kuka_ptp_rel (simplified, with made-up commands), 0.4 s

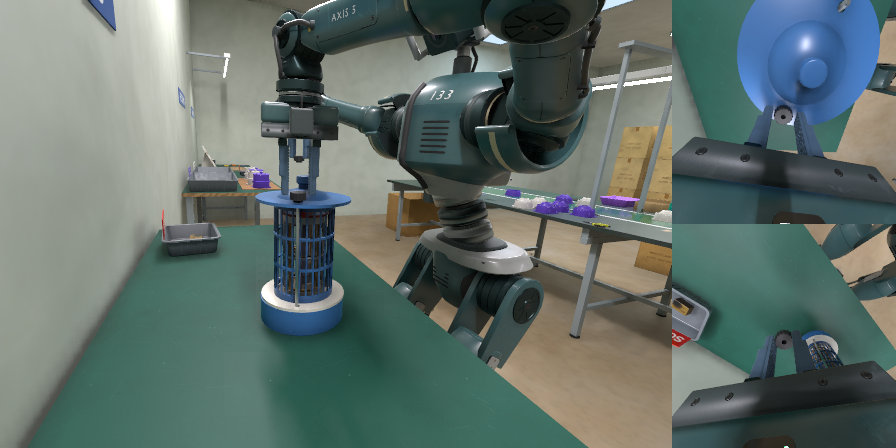R joints 110 48 -87 121 -69 98 -160, 351 -162 298, 0 0 -100, -83 56 0, 23. L joints 110 37 -99 106 106 -89 147, 427 132 255, 0 0 -100, -98 18 0, 31. Torso joints 403. Base. Camera 552 623 320, -35 -91 -24, -94 35 4

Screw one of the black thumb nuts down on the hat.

R: GRIP(0.6)
L: PTP_REL {A1 -0.01, A2 0.05, A3 0.03, A4 0.03, A5 -0.01, A6 -0.01, A7 0.32}
L: GRIP(1.9)
